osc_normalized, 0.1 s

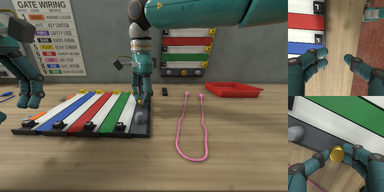R 515 5 904, 0 0 -100, 91 41 0, 20, tips 0 -19 146, 12 19 146, -12 19 147. L 360 233 963, 0 0 -100, -100 2 0, 29, tips 0 24 145, 12 -22 146, -12 -23 146. Base. Head 0 24. Camera 200 0 1056, 91 0 -41, 0 -100 0

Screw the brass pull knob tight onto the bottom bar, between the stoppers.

[-0.001, 0.003, 0.000, 0.000, 0.000, -0.331, 0.92, 0.000, 0.000, 0.000, 0.000, 0.000, 0.000, 0.000, 0.000, 0.000, 0.000, 0.000, 0.000, 0.000, 0.000, 0.000, 0.54, 0.000, 0.000, 0.000, 0.000, 0.000, 0.000, 0.000, 0.000, 0.000, 0.000, 0.000, 0.000, 0.000, 0.000]
